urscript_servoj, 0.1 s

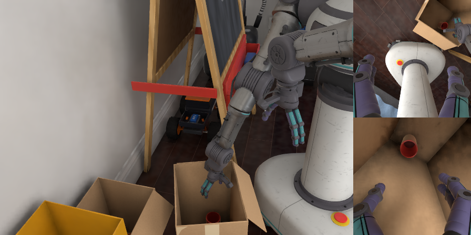R joints 47 -10 -28 26 11 -23 1, 299 -179 256, 4 -17 -98, 97 26 0, 64, tips 0 -39 96, 8 36 97, -8 36 97. L joints 115 20 63 118 104 64 -1, 266 42 620, 0 0 -100, 0 -100 0, 83, tips 0 50 96, 8 -49 97, -8 -49 97. Torso joints 13. Camera 670 429 1020, -33 -76 -56, -89 45 -8
servoj([0.8274, -0.1805, -0.4925, 0.4543, 0.1873, -0.4047, 0.0254]) # right
rq_move(59) # right
set_thumb([0.000, -0.039, 0.096]) # right
set_index([0.008, 0.036, 0.097]) # right
set_middle([-0.008, 0.036, 0.097]) # right
servoj([2.0111, 0.3435, 1.0955, 2.0515, 1.8225, 1.1159, -0.0217]) # left
rq_move(0) # left
set_thumb([0.000, 0.050, 0.096]) # left
set_index([0.008, -0.049, 0.097]) # left
set_middle([-0.008, -0.049, 0.097]) # left
set_torso([0.013])

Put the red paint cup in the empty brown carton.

servoj([0.8583, -0.1932, -0.4796, 0.5168, 0.1913, -0.3753, 0.0128]) # right
rq_move(62) # right
set_thumb([0.000, -0.037, 0.096]) # right
set_index([0.008, 0.037, 0.097]) # right
set_middle([-0.008, 0.037, 0.097]) # right
